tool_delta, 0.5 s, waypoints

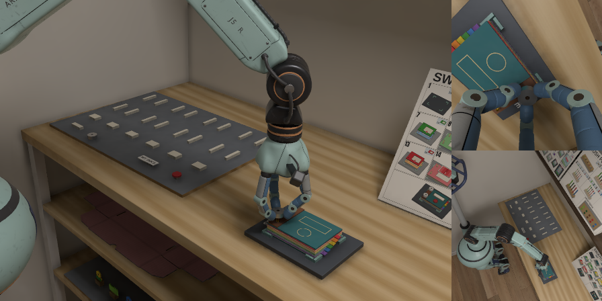R 109 515 795, 0 100 -1, -94 1 35, 19, tips 0 -16 147, 15 9 146, -16 9 146. Base. Camera 580, 1 44 90, 100 -2 0

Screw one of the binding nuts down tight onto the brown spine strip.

R500500502500500500485t500506497i492495496m506497498
